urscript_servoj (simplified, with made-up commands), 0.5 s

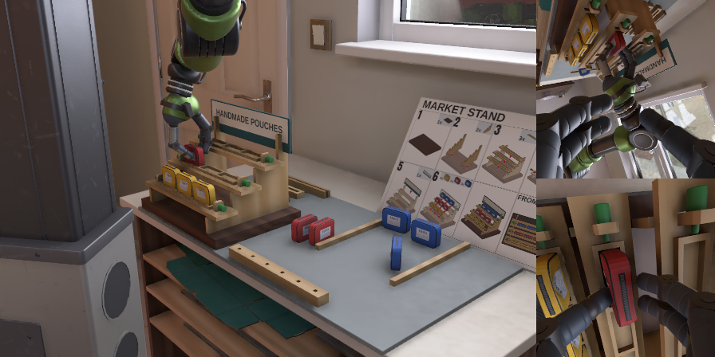R joints -26 46 37 21 -92 65, 649 62 1017, 23 -19 -96, 73 -62 29, 20, tips 0 -19 145, 12 18 147, -12 18 147. L joints 33 26 68 88 -81 150, 628 305 1174, 11 -92 -38, 91 -6 41, 25, tips 0 22 146, 12 -20 147, -12 -20 147. Torso joints 825. Base. Camera -649 -429 1419, 92 22 -33, 23 -97 -3
right: servoj([-0.4590, 0.8018, 0.6448, 0.3658, -1.6050, 1.1393])
right: rq_move(214)
right: set_thumb([0.000, -0.019, 0.145])
right: set_index([0.012, 0.018, 0.147])
right: set_middle([-0.012, 0.018, 0.147])
left: servoj([0.5702, 0.4502, 1.1905, 1.5306, -1.4104, 2.6253])
left: rq_move(205)
left: set_thumb([0.000, 0.022, 0.146])
left: set_index([0.012, -0.020, 0.147])
left: set_middle([-0.012, -0.020, 0.147])
set_torso([0.825])
set_base([0.000, 0.000, 0.0000])

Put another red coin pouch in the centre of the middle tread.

right: servoj([-0.4621, 0.5554, 1.1876, 0.3271, -1.8428, 1.0637])
right: rq_move(203)
right: set_thumb([0.000, -0.022, 0.145])
right: set_index([0.012, 0.021, 0.147])
right: set_middle([-0.012, 0.021, 0.147])
left: servoj([0.5699, 0.4478, 1.1961, 1.5299, -1.4103, 2.6281])
set_base([0.000, 0.000, -0.0002])
